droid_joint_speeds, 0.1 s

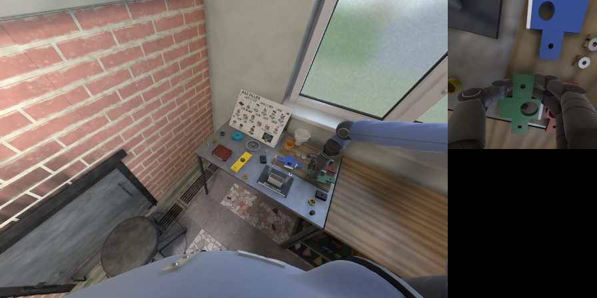R joints 87 63 -121 98 -57 -7 145, 655 -532 833, 1 0 -100, 93 -36 1, 34, tips 0 -27 176, 15 29 178, -15 29 177. Torso joints 857. Base. Head 2 50. Camera 134 -7 1668, 64 3 -77, 4 -100 -1

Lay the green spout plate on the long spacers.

[0.39, 0.11, -0.10, 0.21, -0.22, 0.12, -1.19, 0.88, 0.000, -0.020, 0.010, 0.000, 0.010, 0.010, 0.000, 0.020, 0.000, -0.004, 0.000, 0.000, 0.00, 0.00, 0.00]
